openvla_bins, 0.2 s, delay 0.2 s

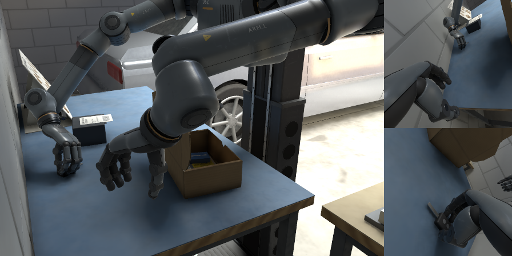R -377 121 1005, -7 100 6, 90 9 -42, 27, tips 16 22 123, 25 67 125, 6 64 124, -14 59 121. L -96 99 596, -6 90 42, 83 28 -47, 51, tips 17 -13 123, 27 -81 125, 6 -81 124, -16 -81 121. Base. Camera 1306, -1 -93 -38

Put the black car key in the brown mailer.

128 115 124 128 128 128 28 128 128 128 128 128 128 128 128 128 128 128 128 128 128 128 128 128 128 137 128 128 128 128 128 128 128 128 128 128 128 128 128 128 128
